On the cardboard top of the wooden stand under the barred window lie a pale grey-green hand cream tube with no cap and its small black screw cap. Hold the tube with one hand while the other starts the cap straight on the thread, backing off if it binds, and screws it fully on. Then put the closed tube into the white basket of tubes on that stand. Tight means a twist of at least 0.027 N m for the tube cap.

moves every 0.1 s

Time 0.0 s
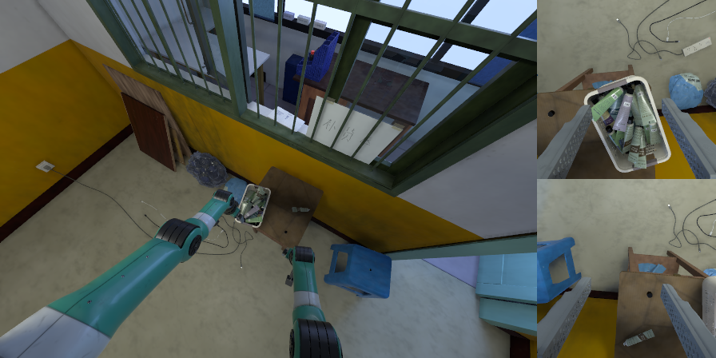C563 R528717257500600500415500552080e523612215 L459717306500600500415500552080e447612265

hold
B500503506
B500512521
B500523540
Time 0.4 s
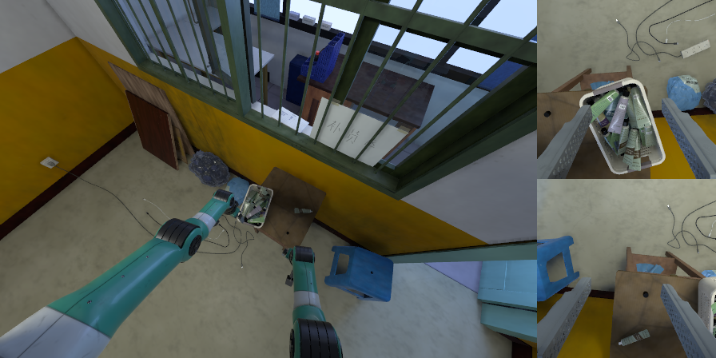C565 R523719257500600500413500549080e521614213 L454720303500600500413500550080e444614262

B500532554
B501534557
B501529550
B501519533
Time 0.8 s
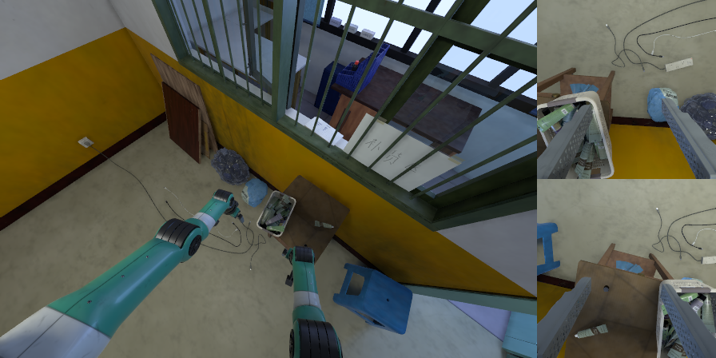C563 R523716264500600500414500551080e520611220 L454716311500600500414500551080e444611270

B500509517
B502509517
B504517532
B506528549
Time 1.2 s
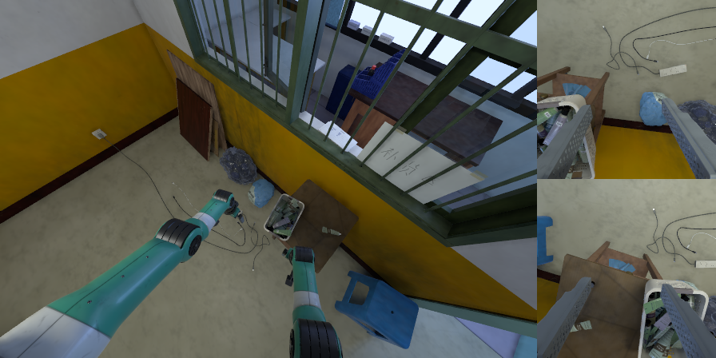C564 R526719256500600500414500551080e524614212 L458720303500600500414500551080e448615262

B507533557
B506530553
B505522539
B503511520
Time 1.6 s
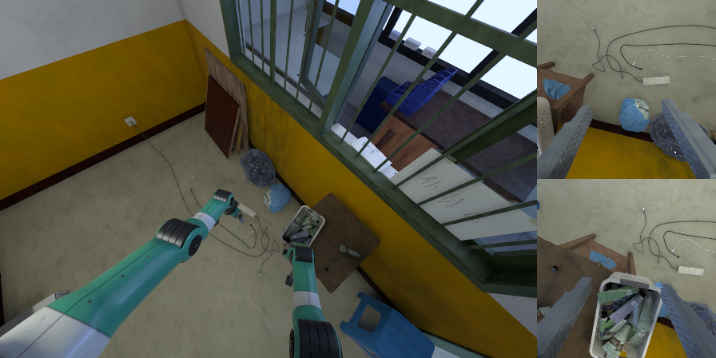C564 R527717256500600500414500551080e524612213 L459717304500600500414500551080e448612263

B503508515
B506513527
B510523545
B512530556
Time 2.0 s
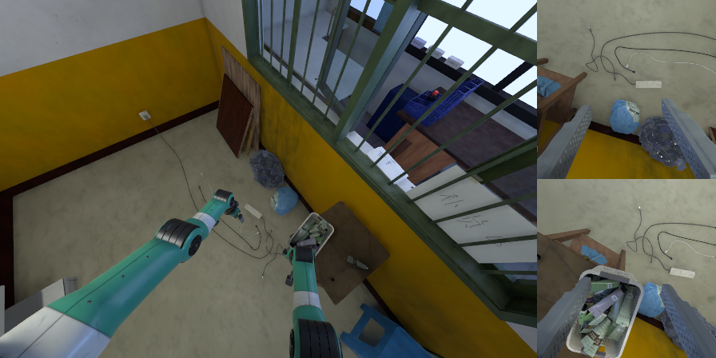C564 R527722255500600500414500550080e524617211 L458722302500600500414500550080e448617261

B512530555
B510523543
B506512523
hold
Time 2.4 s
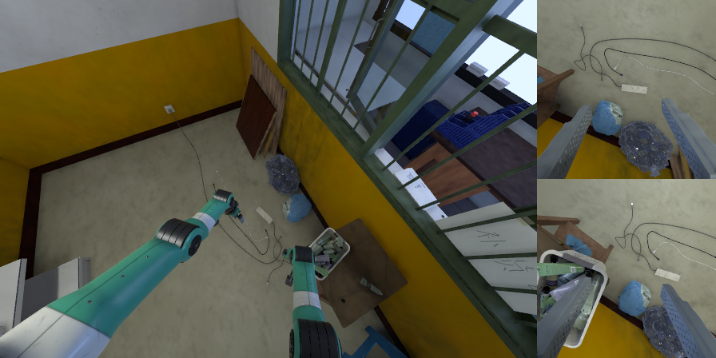C564 R531719254500600500414500552080e527614211 L463719302500600500415500552080e451614261

hold
hold
hold
hold
R503501498500501500460 L498501501501503501466
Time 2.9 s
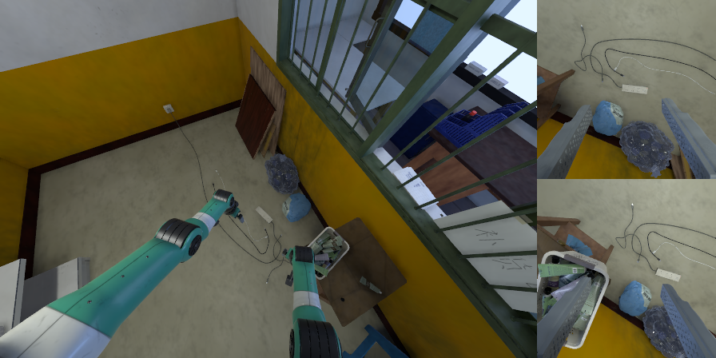C564 R531719254500600500415500552080e527614212 L463719302500600500415500552080e450614262

R507501496499502500460 L496502503503506503500
R515503493499504500460 L493504506505511506500
R521503490499506499472 L491504509508515508500
R525504488499507499500 L490504512509519509500
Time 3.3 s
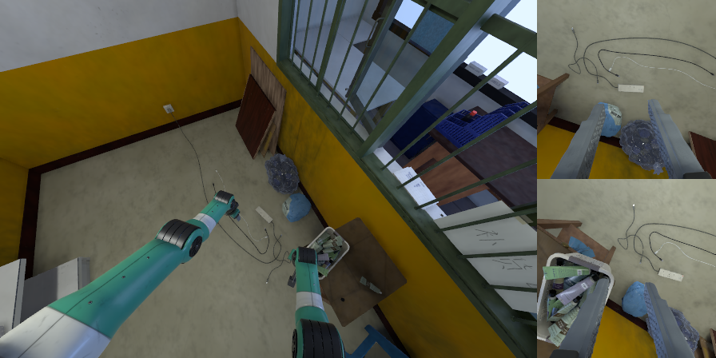C564 R535719253500600499416501555034e528614211 L461720304496600504420494559046e451614261

R527505486498508499500 L489504513510521510500
R527505485498508499500 L490503515510522511500
R528504485498508499500 L491501518511522511500
R528503485498508499500 L493499519511522511500
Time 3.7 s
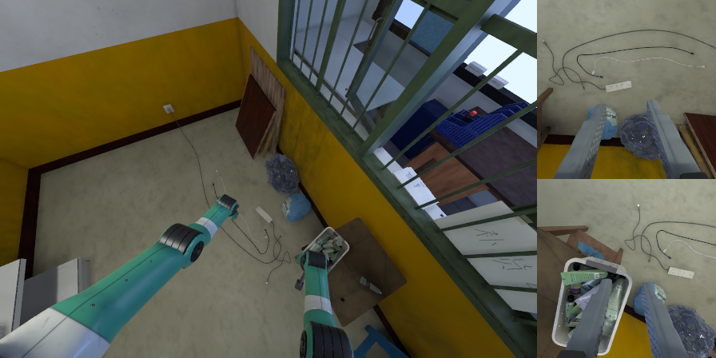C564 R543721248501600497421502561034e532615209 L458721308487598516436480574046e452616259

R528503484498508499500 L495498520511522510500
R528503484499509499500 L497496521511522510500
R527503484499509500500 L498495521511522510500
R527503483499509500500 L500494521511522510500
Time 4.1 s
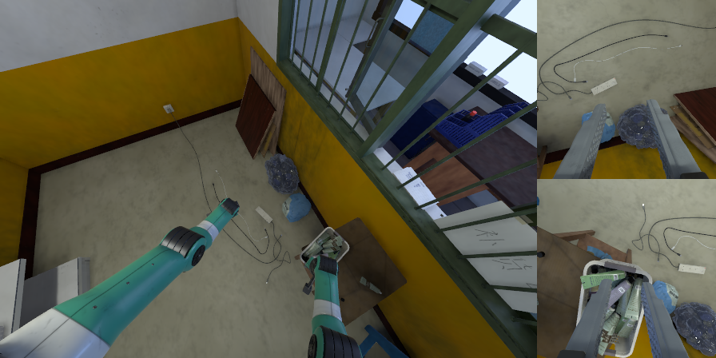C564 R551722243501600496427504568034e537616206 L457720314483594530457465583046e453617257

R527502484499509500500 L502493522511522510500
R527502484499508499500 L504491523511522510500
R527502483499508499500 L506490523510522510500
R527501483499508500500 L508488523510522509500
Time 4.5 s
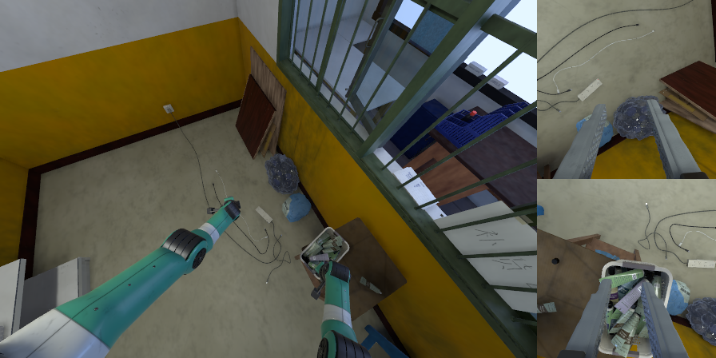C564 R559722238501600495433504574034e541616204 L458717321482588545481452586046e453617256

R527501483499509500500 L510487524511522509500
R527500483500509500500 L511486523511522509500
R526500483500509500500 L513486523511523509500
R526500482500509500500 L514486522511523509500
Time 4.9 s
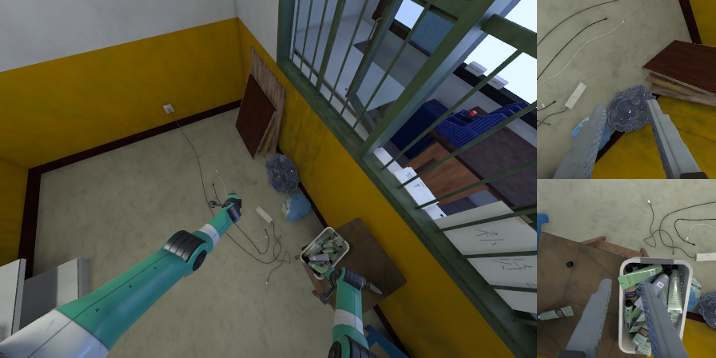C564 R567723233500600494440504580034e546616202 L461713328486580558506443582046e454618254

R526499483500509500500 L516485521510523509500
R526499483500509499500 L517484521510523509500
R526498483500509499500 L519483520510523509500
R526498482500508499500 L519483519510523509500
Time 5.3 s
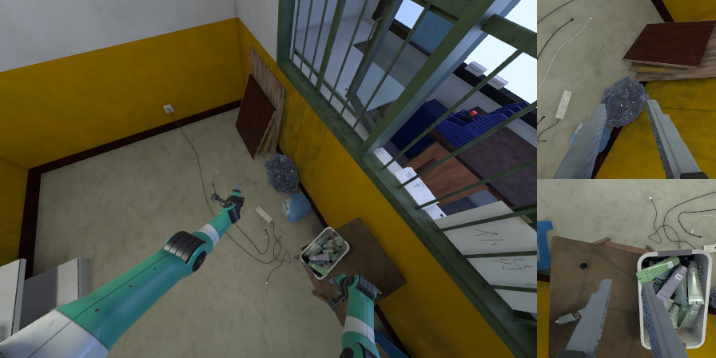C564 R575722228499600495448504585034e550616199 L466709334494573568531436571046e453618254

R526498482501508500500 L520483519510523509500
R526498482501508500500 L521483518510523509500
R525497482501509500500 L521483517509523509500
R525497482501509499500 L521483516509523509500
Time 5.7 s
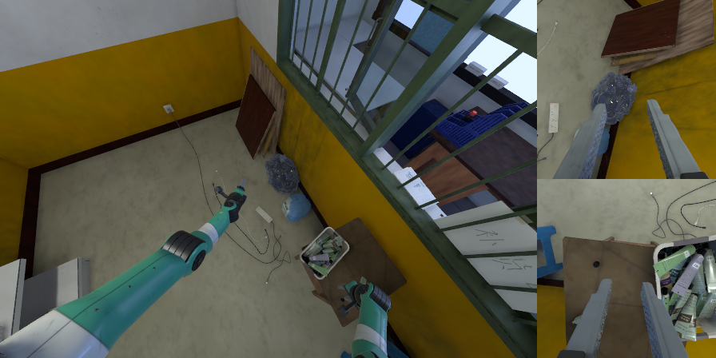C564 R583722223499600496456503590034e555615196 L472704340505566575552434554046e453618255

R525496482501508499500 L520484515508523509500
R525496481501508499500 L518484514507523510500
R525496481501508499500 L516485514507523511500
R525495481501508499500 L513486514506523512500
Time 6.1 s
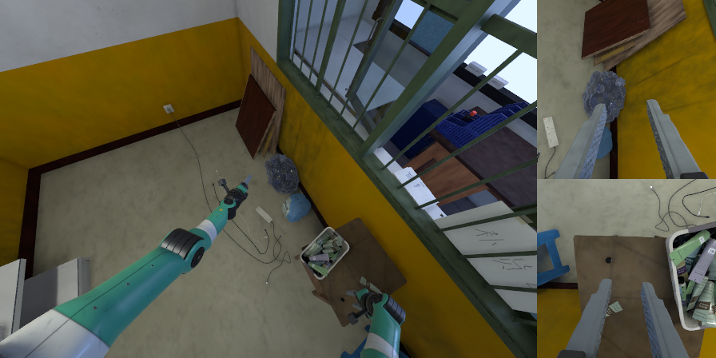C564 R591720217499600497464502593034e558616192 L478699344517561578570437534046e452617256

R524495481501508499500 L509487514505522512500
R523495483502507499500 L505488513504521512500
R521496484502506499500 L500490512503519512500e492494511
R518496486501505499500 L496492511502516511500e492495509
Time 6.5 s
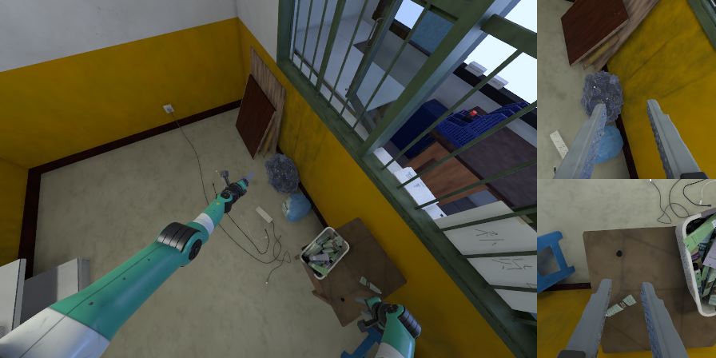C564 R598719212500600499471501596034e562615189 L480695349526560576583446514046e450615260

R515497488501504500500 L493495509501512510500e492497507
R511497491500504500500 L493496507500509508500e494498504
Re505498497 Le496499502
R503499497
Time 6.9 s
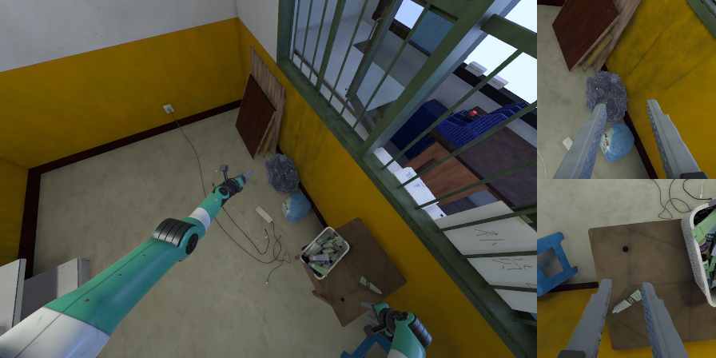C564 R602718209500600500475500597034e565613188 L478693351530561573588453503046e448614262

Re498503498
hold
hold
hold
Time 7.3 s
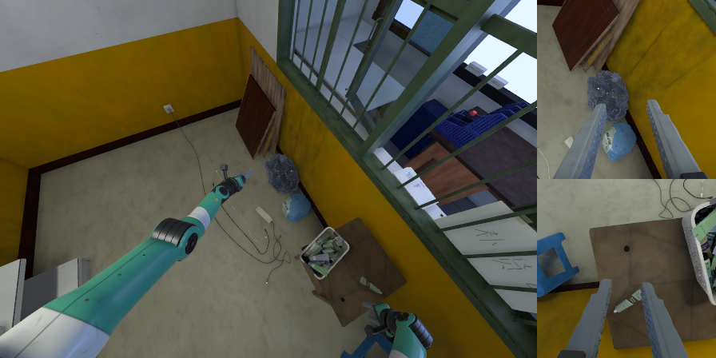C564 R602718208500600500476500597034e565613187 L478693351530562573589454503046e448614262

hold
R500501500e497504498 L500501500e500502499
R500504500e497507498 L500504500e500505499
R500509500e497512498 L500510500e500510499
R500516500e499517499 L500516500e500516500
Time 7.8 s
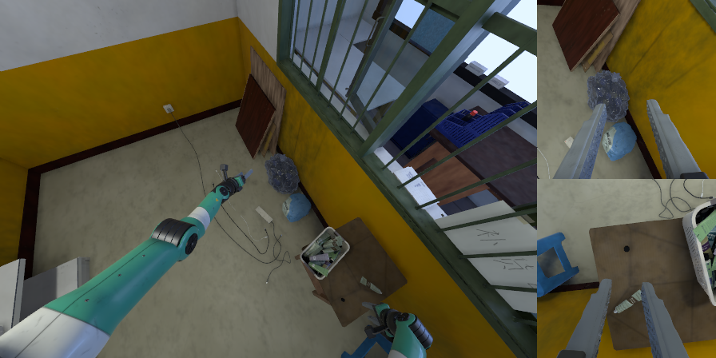C564 R595721208500600500478500597034e557616187 L473696353531562572589454501046e442617264

R500523500e500523500 L500523500e501522500
R500529500e504523502 L500529500e501525502
R501535500e507524503 L500535500e502527504
R501538501e506526503 L500538501e503527505
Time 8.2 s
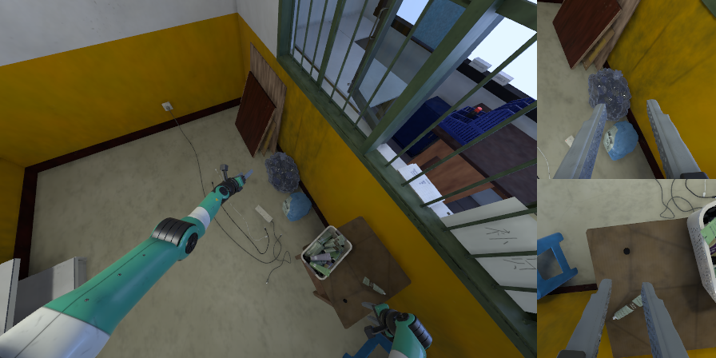C564 R596719212500600500476500597034e559612192 L472695355530562573589454503046e442613267

R501537501e503529502 L500537501e502529504
R501536501e501531500 L500537501500500500500e502530503
R501534501e500532500 L500535502e501531501
R501535501500500501500e500533499 L501536502e501531501
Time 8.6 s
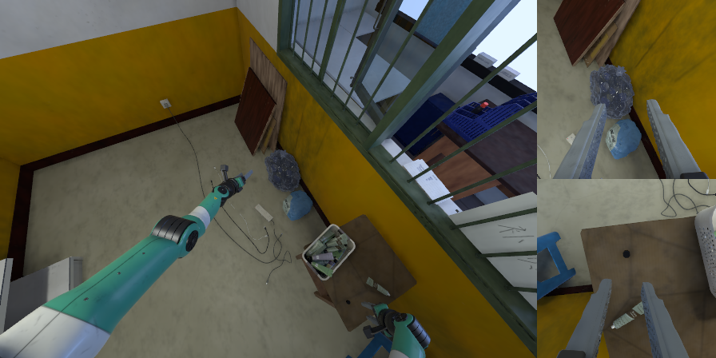C564 R596720212501600500476500597034e560612192 L472695355529563572589455503046e443613268

R501535501e500533499 L501535502e501532500
R501535500e500533499 L501536502e500532500
R501534500e500533500 L500535502e500533499
R501534500e500532500 L500535502e500533499
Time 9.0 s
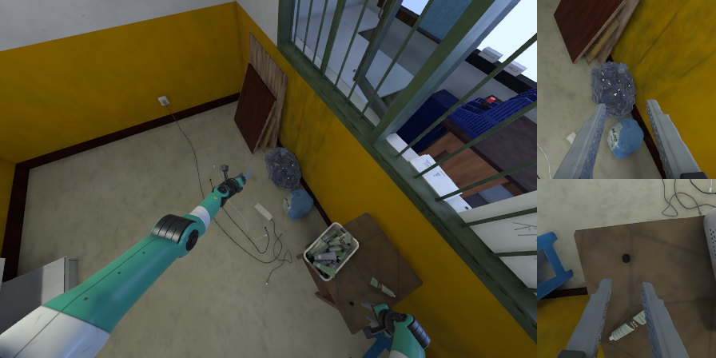C564 R600720210501600501476499597034e564611190 L475695353529563573589455504046e447612266

R501533501e500532500 L500534502e500533499
R501534501e499533500 L500535502e500533499
R501533501e499532500 L501534502e500533499
R501534501e499533500 L501534502e500533499
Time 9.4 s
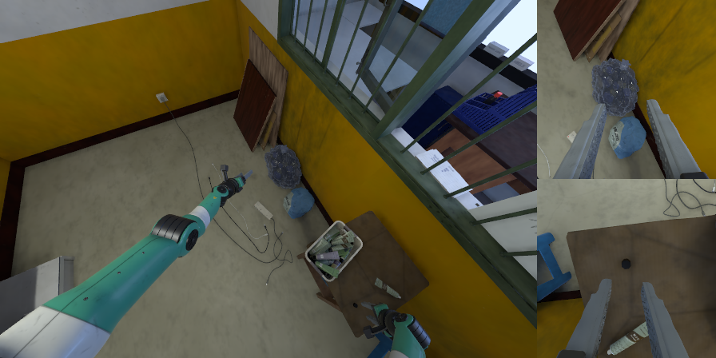C564 R600723214501600501475500597034e564614193 L475698355528563573589455504046e446615268

R501534500e500532500 L501535502e500533499
R501534500e500532500 L501535502e500533499
R501534500e500532500 L500535502e500533499
R501533501e500533500 L500534502e500534498
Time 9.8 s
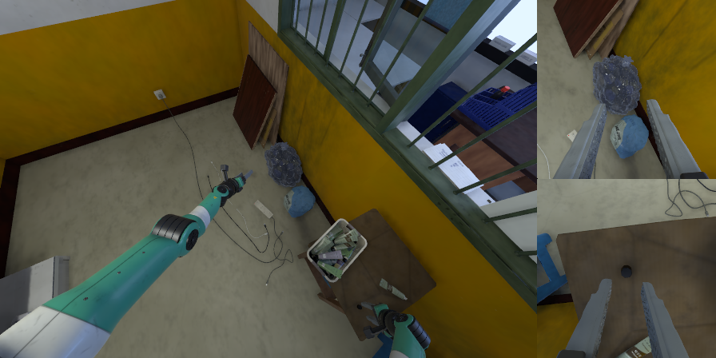C563 R595717214501600501476500597034e560609194 L472692357529563572589455503046e443609271

R501530501e498534499 L500531502e499535497
R501526501e492538496 L500526502e498535494
R501519500e493530496 L500520501e498530492
R500512500e494520497 L500512500e498520493
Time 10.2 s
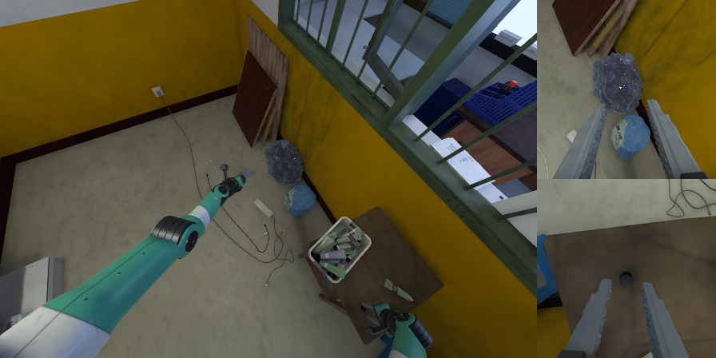C564 R598719213500600500476500597034e561613192 L474694356529562573589454503046e444613268

Re498509499 Le499511495
hold
hold
hold
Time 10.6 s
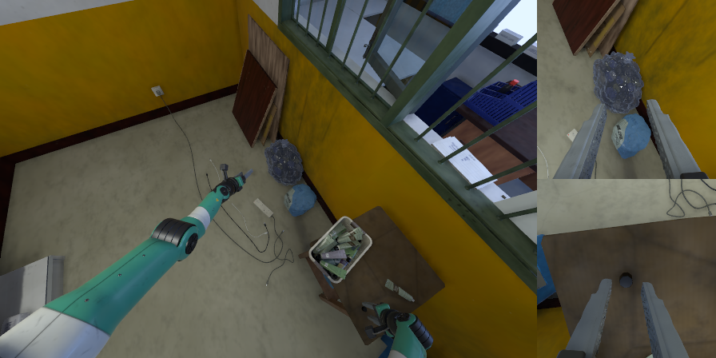C564 R600718212500600500476500597034e562614190 L476693354529562573589454503046e446614265

L500500500
hold
hold
hold
R500501500e499502499 L500501500
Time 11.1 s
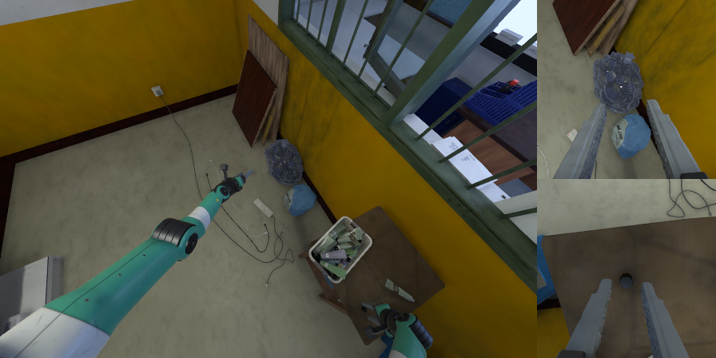C564 R600718212500600500476500597034e563613191 L476693354529562573589454503046e446614265

Re499503499
R500503500e499504499 L500502500
R500503500e499504500 L500503500
R500504500e500504500 L500504500
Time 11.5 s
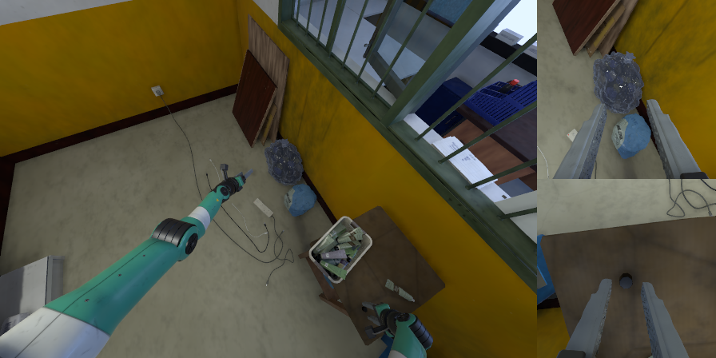C564 R600718212500600500476500597034e562614190 L476693355529562573589454503046e446614265

R500505500e500505500 L500505500
R500506500e500505500 L500505500
R500506500e500506500 L500506500
R500506500e500506500 L500507500
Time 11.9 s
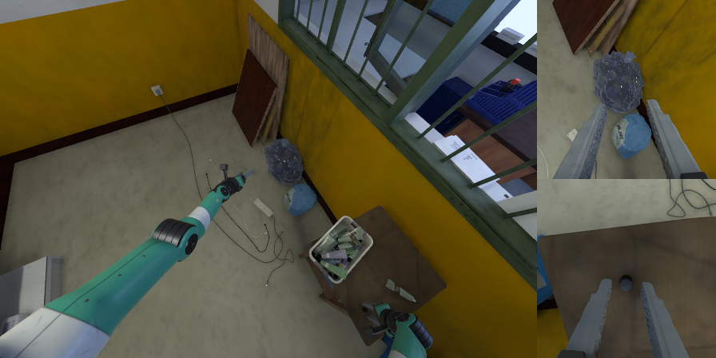C564 R600721211500600500476500597034e563617189 L477696354529562573589454503046e447618264

R500506500e500507500 L500507500
R500507500e500507500 L500507500
R500507500e500507500 L500507500
R499508499e500507500 L500507500
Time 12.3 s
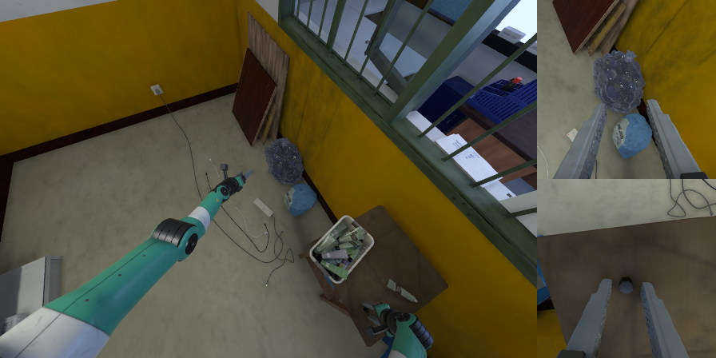C564 R597720209500600500476500597034e559616188 L474696352530562572589454503046e443617263

R500507500e500507500 L500507500e500507500
R500507500e500507500 L500507500e500507500
R500507500e500507500 L500507500e500507500
R500507500e500507500 L500507500e500506500
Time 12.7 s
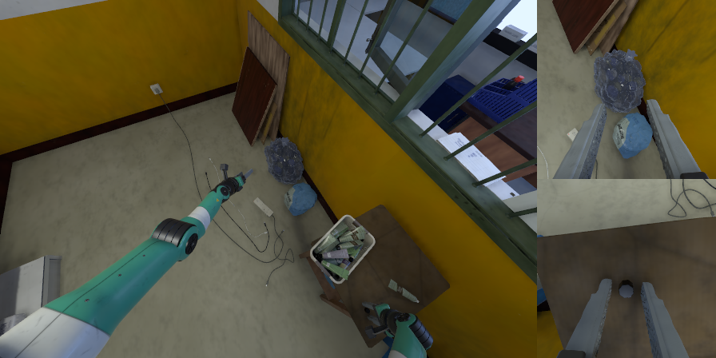C564 R597720209500600500476500597034e559616188 L474696352530562572589454503046e443617263

R500506500e500506500 L500506500e500506500
R500500500e500500500 L500500500e500500500
hold
hold
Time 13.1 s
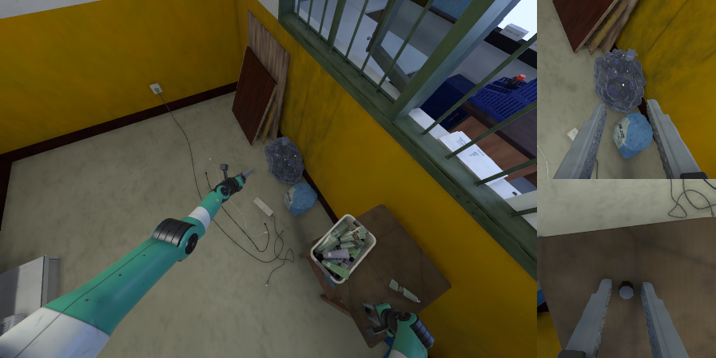C564 R595718211500600500476500597034e558614189 L471694354529562573589454503046e441615264

hold
hold
R500500500500498500500
R500500500500489500500
R500500500500480500500
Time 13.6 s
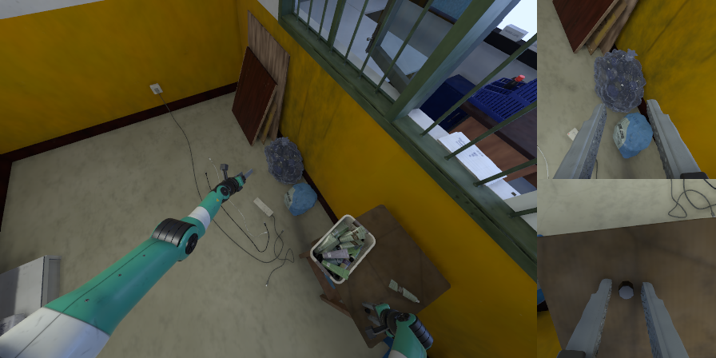C564 R595719211500600500474500597034e558614189 L471694354529562573589454503046e441615264

R500500500500480500500
hold
hold
R500500500500498500492
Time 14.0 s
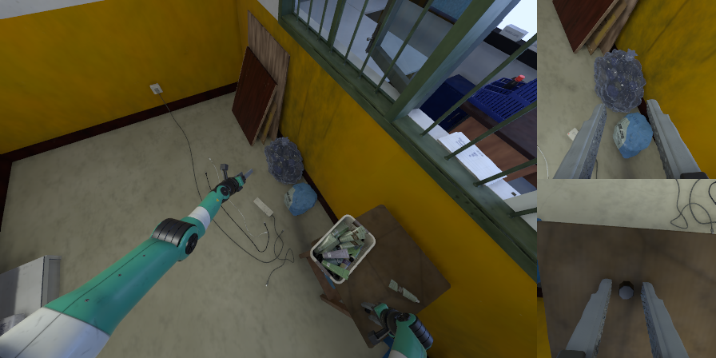C564 R595719211500600500458500591034e558614189 L471694354529562573589454503046e441615264

hold
R500500500500500500492
R500500500500500500492
R500500500500500500492
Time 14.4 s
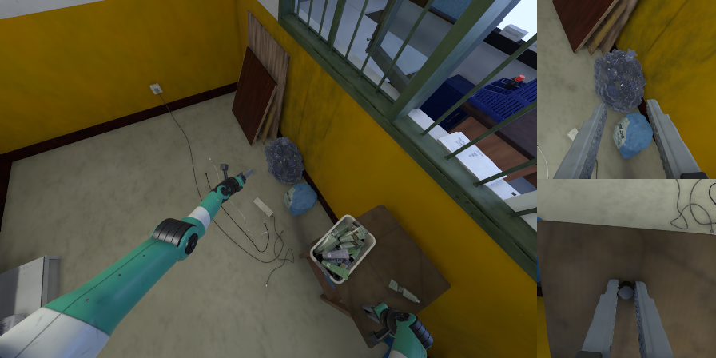C564 R595719211500600500457500590018e558614189 L471694354529562573589454503046e441615264

R500500500500500500492
hold
hold
R501500501500500500493
R504498503501500499500 L500500500500502501500
